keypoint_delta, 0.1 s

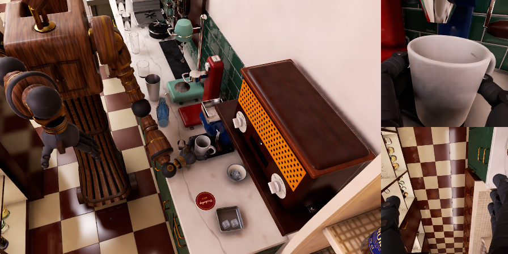R -320 734 473, 0 100 0, 95 0 32, 126, tips 0 -75 145, 23 74 147, 0 74 147, -23 74 147. L 121 1222 882, 75 1 66, 66 0 -75, 64, tips 0 44 144, 23 -39 146, 0 -38 147, -23 -38 147. Camera 1297, 3 77 63, 100 -4 0

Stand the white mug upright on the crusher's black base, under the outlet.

R500501496500499501500499501 L520501513477499534486499502t500480498i500513498m500515498r500515498
